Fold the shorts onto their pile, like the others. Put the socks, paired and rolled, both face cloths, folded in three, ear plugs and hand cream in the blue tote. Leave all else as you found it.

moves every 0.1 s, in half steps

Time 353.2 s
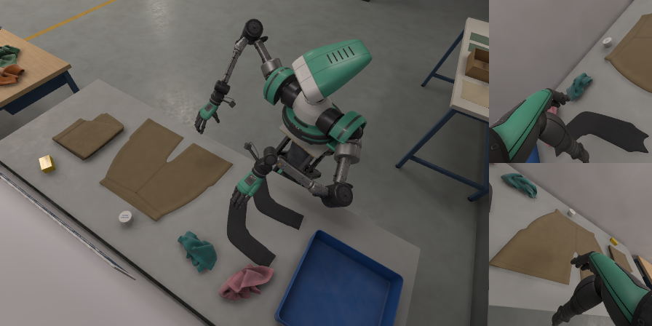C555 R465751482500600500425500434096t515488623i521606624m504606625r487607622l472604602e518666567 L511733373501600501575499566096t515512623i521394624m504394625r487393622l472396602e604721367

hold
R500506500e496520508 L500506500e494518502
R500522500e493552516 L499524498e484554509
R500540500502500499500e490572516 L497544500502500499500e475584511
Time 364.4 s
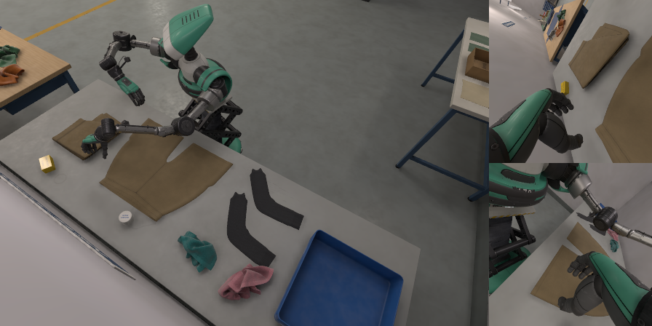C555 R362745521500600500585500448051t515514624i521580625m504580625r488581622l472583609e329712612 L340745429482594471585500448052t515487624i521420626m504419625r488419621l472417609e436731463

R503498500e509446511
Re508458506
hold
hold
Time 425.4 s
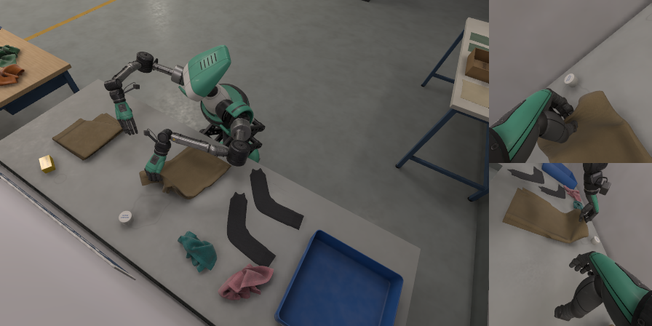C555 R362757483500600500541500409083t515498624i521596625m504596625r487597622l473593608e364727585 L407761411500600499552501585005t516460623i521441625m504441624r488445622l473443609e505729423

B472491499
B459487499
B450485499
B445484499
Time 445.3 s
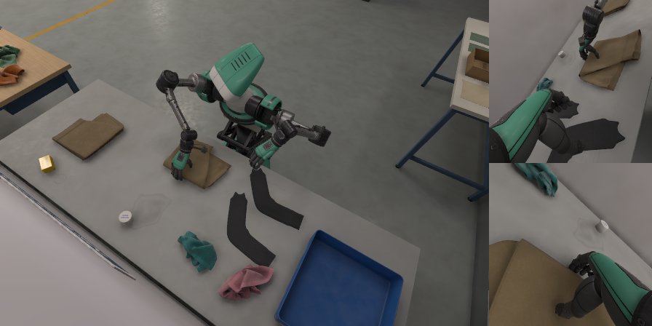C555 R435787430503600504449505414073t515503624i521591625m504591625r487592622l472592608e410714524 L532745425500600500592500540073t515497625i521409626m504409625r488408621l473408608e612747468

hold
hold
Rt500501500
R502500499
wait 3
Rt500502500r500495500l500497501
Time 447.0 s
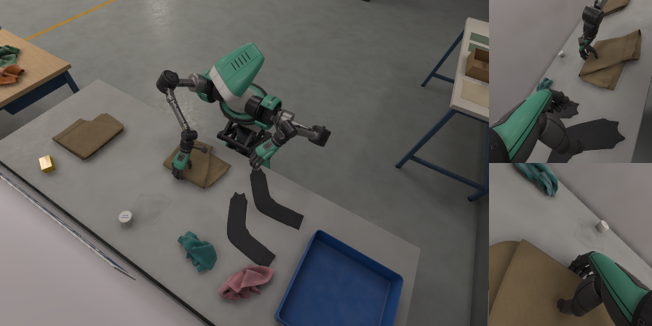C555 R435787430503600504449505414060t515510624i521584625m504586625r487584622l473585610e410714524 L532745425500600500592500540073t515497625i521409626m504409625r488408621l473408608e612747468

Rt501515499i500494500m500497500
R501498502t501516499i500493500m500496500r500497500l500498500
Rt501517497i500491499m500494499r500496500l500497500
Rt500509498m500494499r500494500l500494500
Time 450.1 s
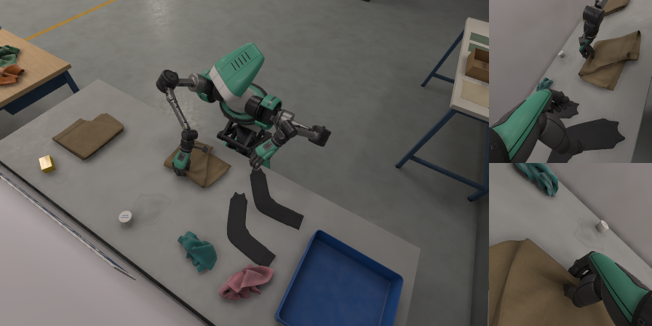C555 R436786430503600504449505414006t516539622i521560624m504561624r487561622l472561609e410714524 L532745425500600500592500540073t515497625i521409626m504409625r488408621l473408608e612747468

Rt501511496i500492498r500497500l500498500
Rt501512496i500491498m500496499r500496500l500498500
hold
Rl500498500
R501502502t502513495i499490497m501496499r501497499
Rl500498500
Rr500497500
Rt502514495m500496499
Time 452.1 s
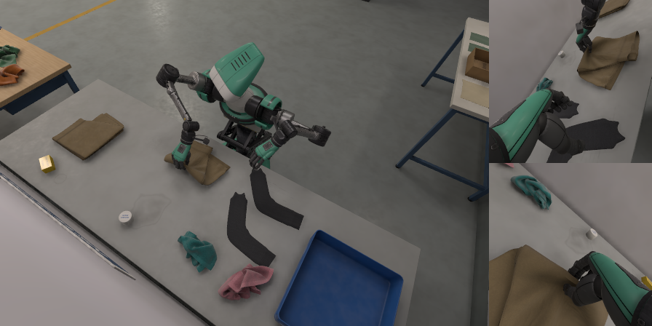C555 R436772432499600498448498415004t516539623i521559625m504558624r487556622l472556610e411708529 L532745425500600500592500540073t515497625i521409626m504409625r488408621l473408608e612746468

R507458515498498501500e489500515
R507458515497498503500
R506464513
R507466512
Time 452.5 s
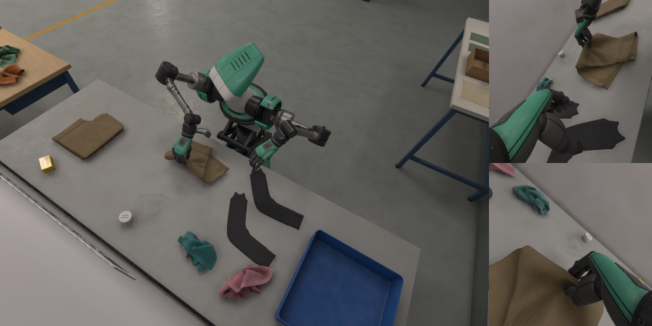C555 R438764434498600496449496414004t516539623i521559625m504558624r487556622l472556610e409707532 L531745425500600500592500540073t515497625i521409626m504409625r488408621l473408608e612747468

R509472511498500501500
R506478508
hold
hold
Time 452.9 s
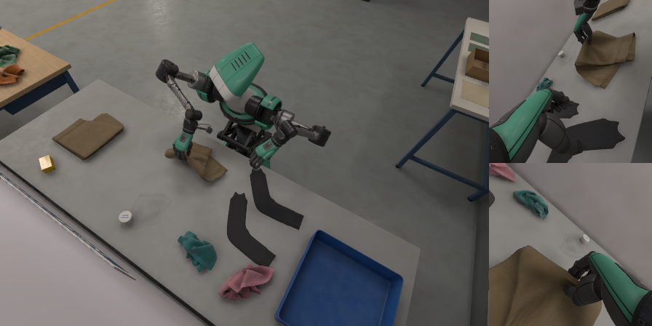C555 R439760436497600495449495414004t516539623i521559625m504558624r487556622l472556610e410705534 L532745425500600500592500540073t515497625i521409626m504409625r488408621l473408608e612747468

hold
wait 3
R500496503
R502484506e494504502
R506470510e490508503
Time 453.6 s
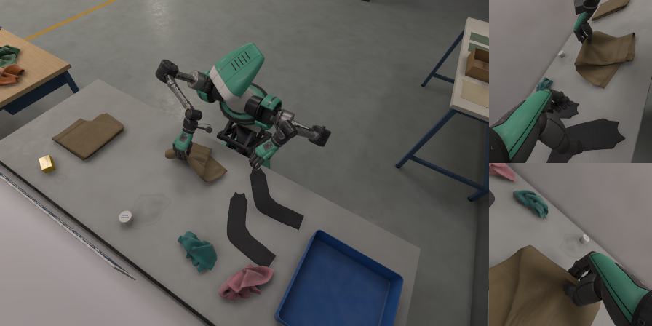C555 R439759436497600496449495414004t516539623i521559625m504558624r487556622l472556610e409706534 L532745425500600500592500540073t515497625i521409626m504409625r488408621l473408608e612747468

R507460515e492502509
R507454518498498501500e492502509
R508448519e491504511
R508446519498498501500t501515495
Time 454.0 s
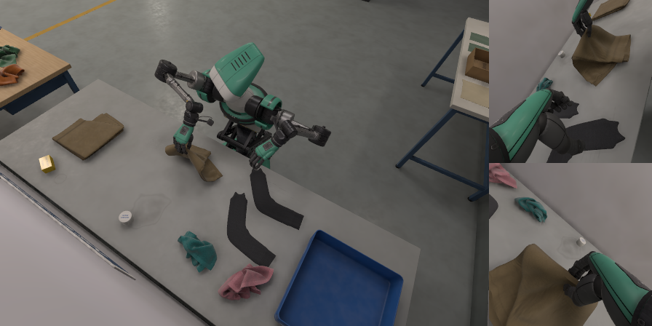C555 R441749440497600494449494414004t516539623i521559625m504558624r487556622l472556610e407706536 L532745425500600500592500540073t515497625i521409626m504409625r488408621l473408608e612747468

R508446519498498501500e495498510
R508444519498498501500e495500507
R505448519498496501500r501498500l500499500
R503454516498496501500t501514495m500496499
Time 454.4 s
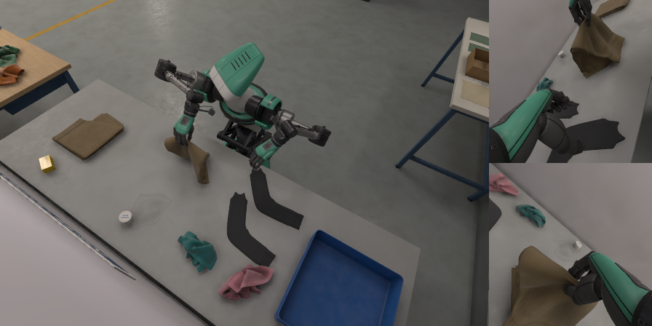C555 R442738443496600493451492413004t516540623i521559625m504558624r487556622l472556610e407706538 L532745425500600500592500540073t515497625i521409626m504409625r488408621l473408608e612747468

R500456513498496501500t501513495i500489497
R496458514500496500500t501512495i500490497e495502507
R492458515500494500500t501512496r500497499l500499500e490510503
R487458516500492500500t500511496i499491497
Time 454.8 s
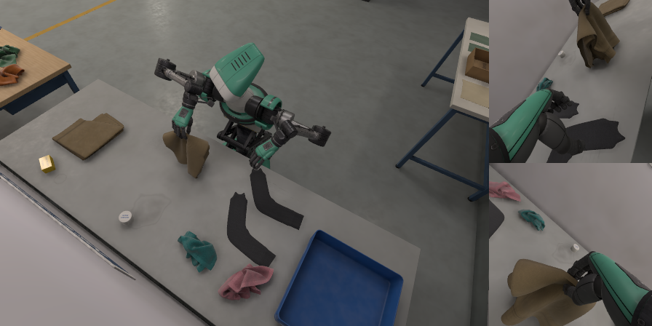C555 R441729446496600492454491412005t516539623i521559626m504558625r488555623l472555610e406706539 L532745425500600500592500540073t515497625i521409626m504409625r488408621l473408608e612747468

R484458519500492500500t500510497
R481458521500492500500t500509497i499492497m500497499
R480462522500490500500t500508497i500493498
R477464522500488500500
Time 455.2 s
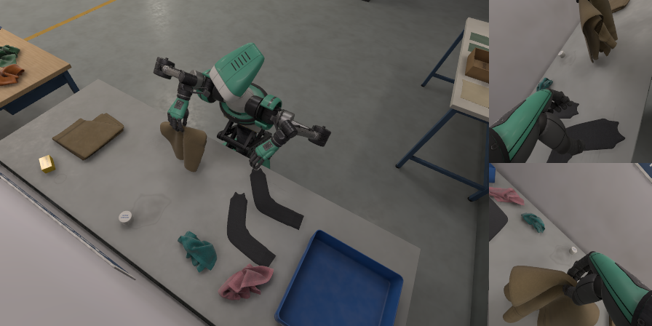C555 R437721450497600492460491409005t516538624i521559626m504558625r487554622l472555610e404706543 L532745425500600500592500540073t515497625i521409626m504409625r488408621l473408608e612747468

R474468522500488500500t500507498m501498499
R472474523500488500500
R472480523500488500500t500507498i499494498
R472486523500488500500t500507498l500499500
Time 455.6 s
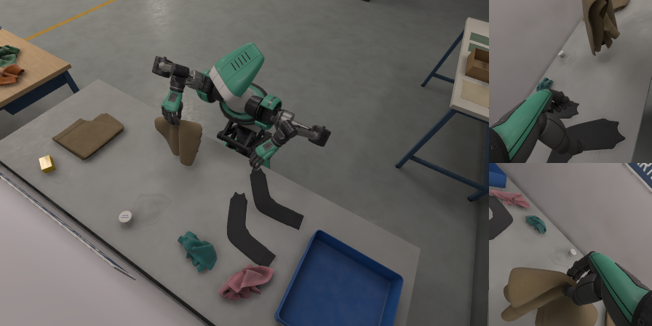C555 R431716455497600491468491406006t516537624i521558626m504558625r487553622l472555610e400708547 L532745425500600500592500540073t515497625i521409626m504409625r488408621l473408608e612747468

R472492523500488500500t500506498
R470496523503486500500i500495498e483512530
R465496527503484500500i500495499
R460494531500482500500
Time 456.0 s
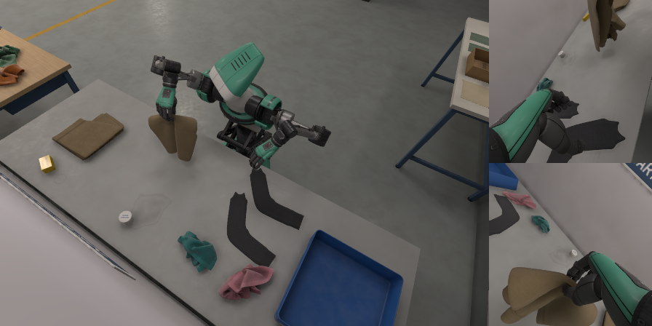C555 R424714460498600492478492403006t516536624i521558626m504558625r487553622l472554610e397711553 L532745425500600500592500540073t515497625i521409626m504409625r488408621l473408608e612746468

R456496532502478499500t500507498
R453494531503478500500
R452496533503476500500t499506499r500499500
R450496537501474502500t499505499i500496499m500499500
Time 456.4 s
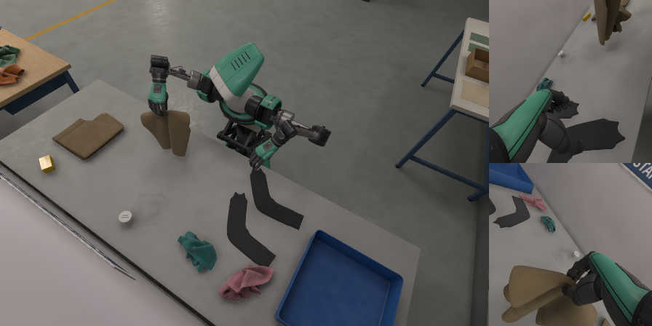C555 R414714467499600493495493400007t516536624i521558626m504557625r487553622l472554610e392717559 L531745425500600500592500540073t515497625i521409626m504409625r488408621l473408608e612747468

R447496537503474500500r500498500
R446496538503474500500t499505499l500499500e491516526
R446496538503472500500t499504499
R446494538501472502500i500497499
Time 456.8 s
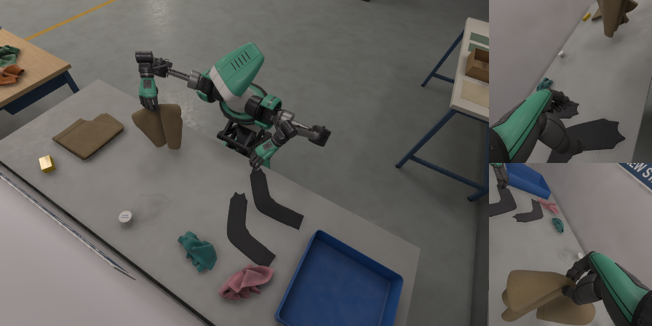C555 R402714475500600495514495401007t516535625i521557626m504558625r487552622l472553610e390721564 L531745425500600500592500540073t515497625i521409626m504409625r488408621l473408608e612746468

R444496536503472500500
R444496536503472500500t499504499r500499499
R444496536503474500500e501498507
R446496535501474502500e502494506
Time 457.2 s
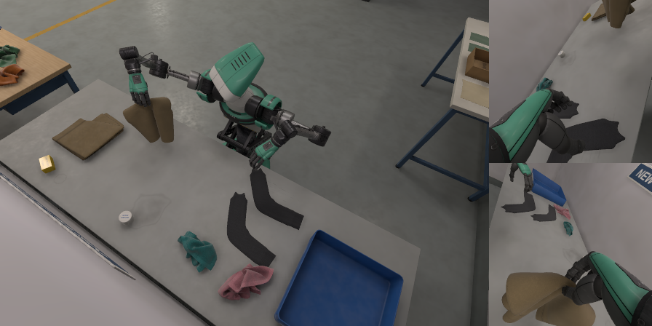C555 R390714483501600497534497406008t516535625i521557626m504558625r487551622l472553610e389723566 L531745425500600500592500540073t515497625i521409626m504409625r488408621l473408608e612747468

R449494535501474502500
R450496534501474502500
R453498531503476500500t500504499
R455498530503478500500
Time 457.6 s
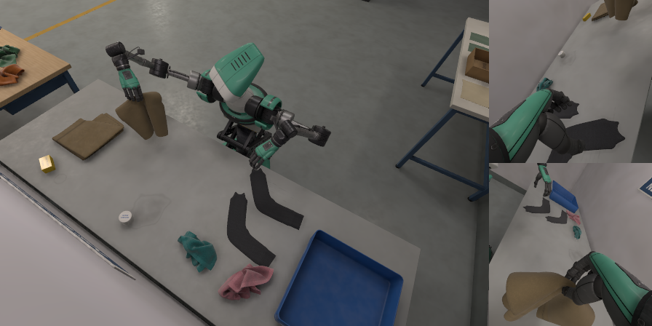C555 R379714490501600498551497414008t516535625i521557626m504558625r487551622l472553610e389723565 L531745425500600500592500540073t515497625i521409626m504409625r488408621l473408608e612747468

R459496526503480503500
R462496524503480503500
R468496521503482500500e511482485
R473498518503486500500e514472491
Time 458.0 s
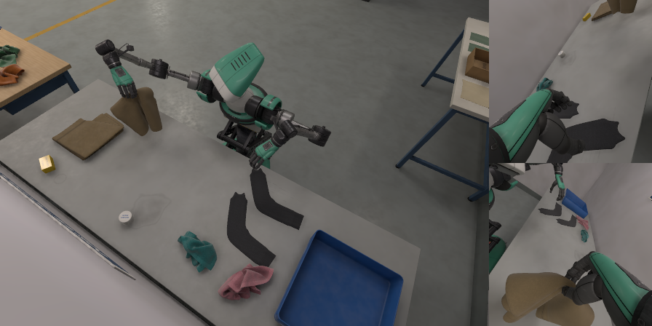C555 R371714496501600499563499423008t516535625i521557626m504558625r487551621l472553610e390720561 L531745425500600500592500540073t515497625i521409626m504409625r488408621l473408608e612746468

R478498514501488502500e517466499
R482498513501490502500e518468500
R489494509e514478504
Re506492500
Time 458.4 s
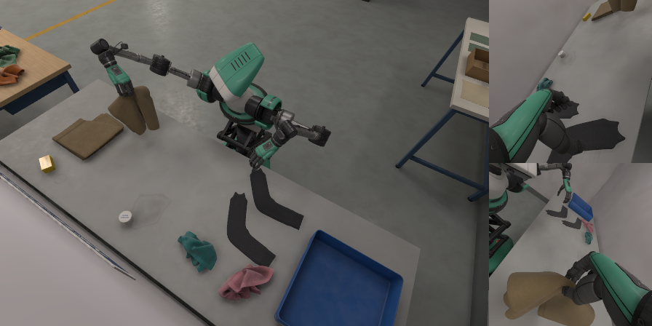C555 R366714499500600500568500427008t516535625i521557626m504558625r487551621l472553610e393714561 L531745425500600500592500540073t515497625i521409626m504409625r488408621l473408608e612746468

hold
hold
hold
hold
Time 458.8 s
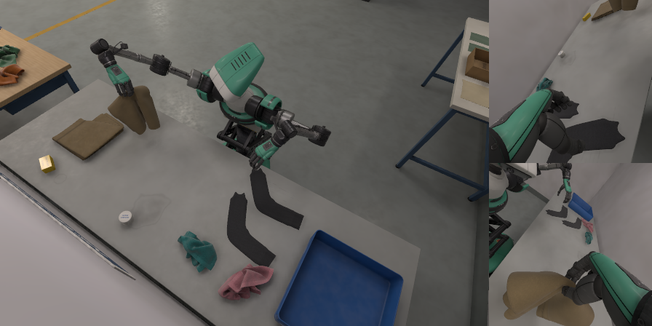C555 R366714499500600500568500427008t516535625i521557626m504558625r487551621l472553610e393714561 L531745425500600500592500540073t515497625i521409626m504409625r488408621l473408608e612746468

hold
hold
hold
hold
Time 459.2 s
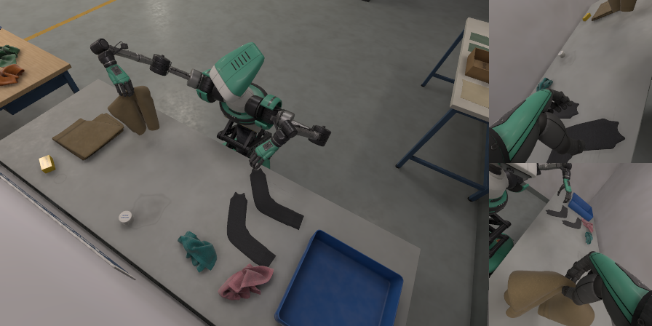C555 R366714499500600500568500427008t516535625i521557626m504558625r487551621l472553610e393714561 L531745425500600500592500540073t515497625i521409626m504409625r488408621l473408608e612746468

hold
hold
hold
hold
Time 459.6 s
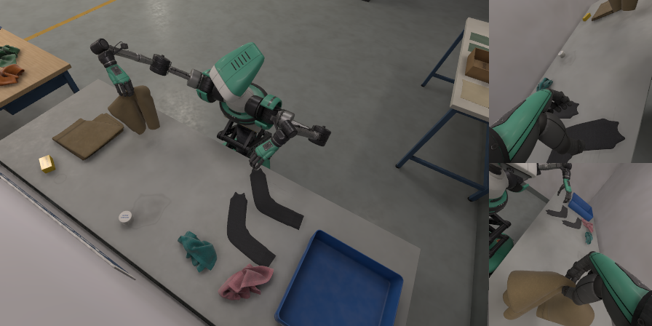C555 R366714499500600500568500427008t516535625i521557626m504558625r487551621l472553610e393714561 L531745425500600500592500540073t515497625i521409626m504409625r488408621l473408608e612746468

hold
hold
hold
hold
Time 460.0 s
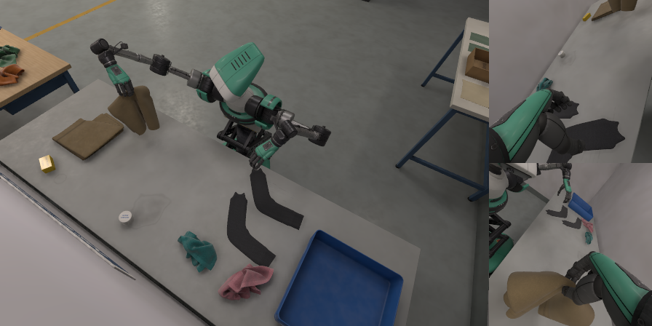C555 R366714499500600500568500427008t516535625i521557626m504558625r487551621l472553610e393714561 L531745425500600500592500540073t515497625i521409626m504409625r488408621l473408608e612746468

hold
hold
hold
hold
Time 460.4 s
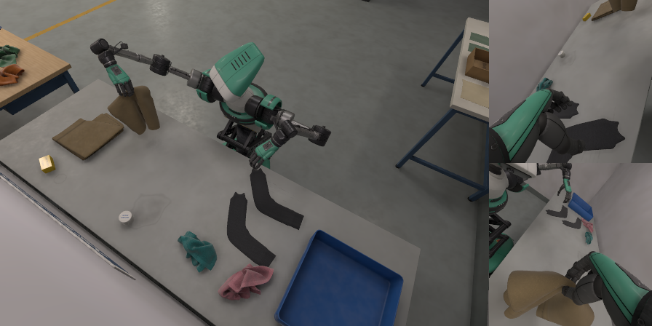C555 R366714499500600500568500427008t516535625i521557626m504558625r487551621l472553610e393714561 L531745425500600500592500540073t515497625i521409626m504409625r488408621l473408608e612746468

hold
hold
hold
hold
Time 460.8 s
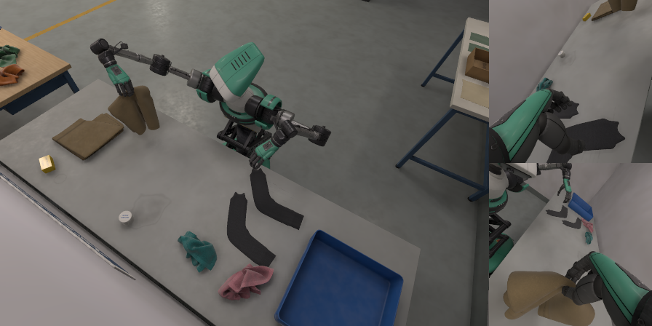C555 R366714499500600500568500427008t516535625i521557626m504558625r487551621l472553610e393714561 L531745425500600500592500540073t515497625i521409626m504409625r488408621l473408608e612746468

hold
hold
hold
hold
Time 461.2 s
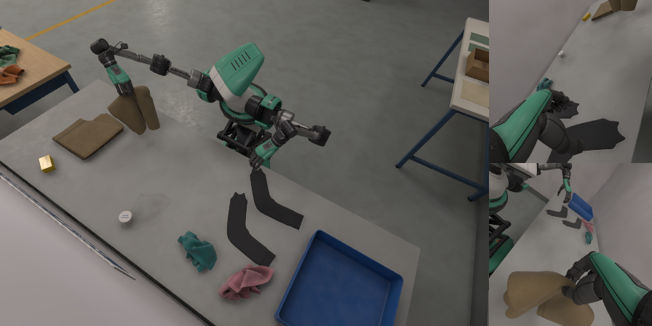C555 R366714499500600500568500427008t516535625i521557626m504558625r487551621l472553610e393714561 L531745425500600500592500540073t515497625i521409626m504409625r488408621l473408608e612746468

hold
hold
Rt500509497i499495498m500497499
Rt500515495i499492497m500496498
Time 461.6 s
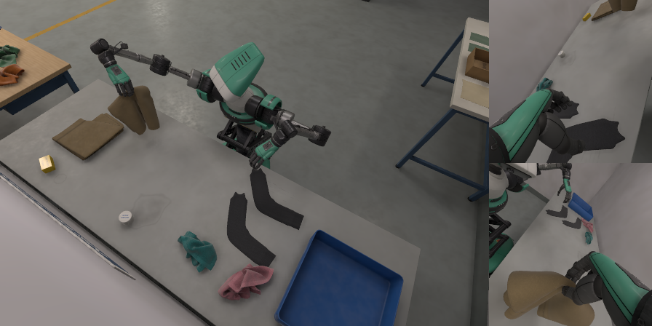C555 R366714499500600500568500427007t516535625i521557626m504557625r487551621l472553610e393714561 L531745425500600500592500540073t515497625i521409626m504409625r488408621l473408608e612746468

Rt501520493i499489496m500494498
hold
hold
Rr500499500
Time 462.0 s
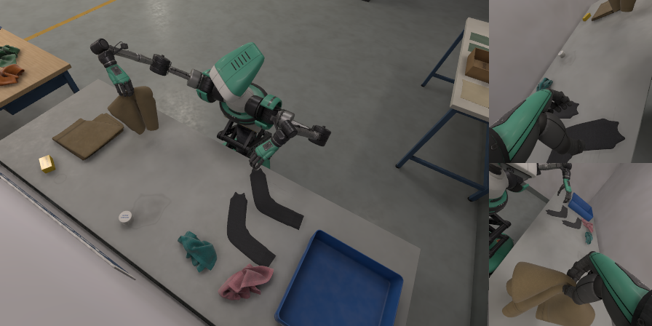C555 R366714499500600500568500427004t516537624i521557626m504556625r487551621l472553610e393714561 L531745425500600500592500540073t515497625i521409626m504409625r488408621l473408608e612746468

Rt501518493l500499500
hold
hold
hold
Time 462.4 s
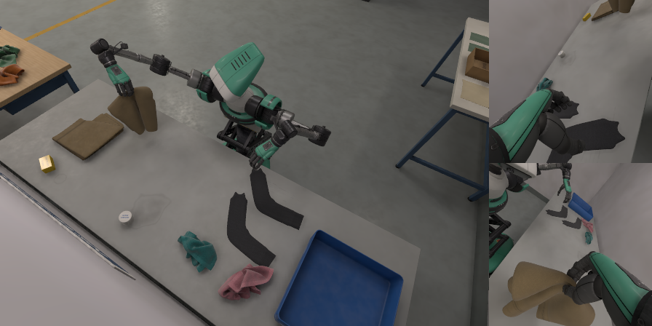C555 R366714499500600500568500427004t516537624i521557626m504556625r487551622l472552610e393714561 L531745425500600500592500540073t515497625i521409626m504409625r488408621l473408608e612746468

B500499501
B501494502
B501486504
B501478507
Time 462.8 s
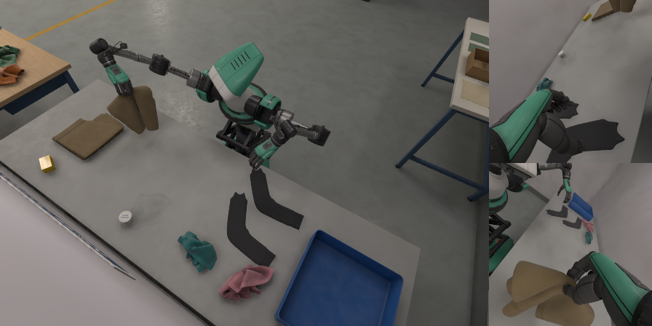C555 R365713498500600501569501428004t516538624i521557626m504556625r487551622l472552610e391714561 L531745426500600501592500540073t515497625i521409626m504409625r488408621l473408608e610746470

R494502505499500498500 B502470509
B503462511
B503455514
B503449516
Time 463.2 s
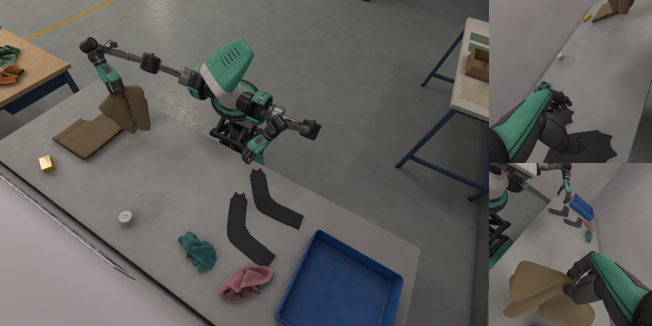C555 R353714501500600500571500430004t516538624i521557626m504556625r487551622l472552610e377714564 L521745434500600500590500543073t515497625i521409626m504409625r488408621l473408608e599746481

B504444517
B504439518
B505435519
R498498501 B505432521
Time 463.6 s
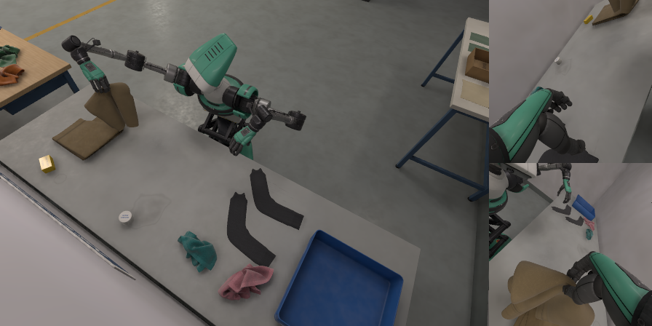C555 R333714504500600500575500434004t516538624i521557626m504557625r487551622l472552610e354714569 L504745446500600500588500548073t515497625i521409626m504409625r488408621l473408608e580746497

B505430521
B505429521
B505430521
B505432521
